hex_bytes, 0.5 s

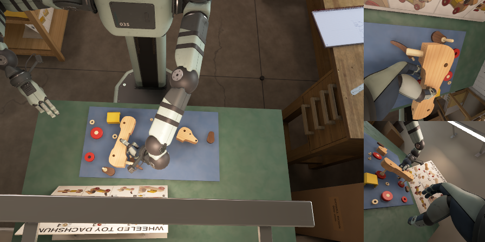R -408 878 338, 22 94 -26, 60 -34 -72, 62, tips 13 2 104, 20 77 105, 5 76 105, -9 34 55. L -163 981 239, -79 13 60, -5 -99 14, 27, tips 13 -18 104, 19 -59 105, 5 -58 105, -8 -36 47. Base. Camera 1065, 6 95 32, 100 -6 0

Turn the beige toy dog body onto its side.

8008008008008008003A98008008008008008008008008008008008007F975E812800800800D74800800800800800800800800800800800800800800800
